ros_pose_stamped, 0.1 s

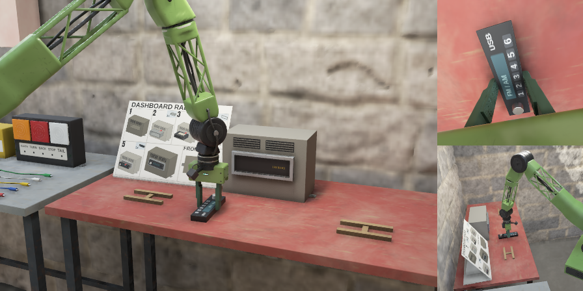R 772 13 11, 0 0 -100, -71 71 0, 48. Base. Camera 216 -1210 550, 42 87 -25, 90 -44 -1
pose: {position: {x: 0.7718, y: 0.0129, z: 0.0115}, orientation: {x: -0.384, y: 0.923, z: 0.000, w: 0.001}}
gripper: {position: 0.0476}
base: {forward: 0.0000, left: 0.0000, turn_left: 0.000}

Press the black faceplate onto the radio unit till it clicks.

pose: {position: {x: 0.7718, y: 0.0128, z: 0.0130}, orientation: {x: -0.386, y: 0.922, z: 0.001, w: 0.003}}
gripper: {position: 0.0313}
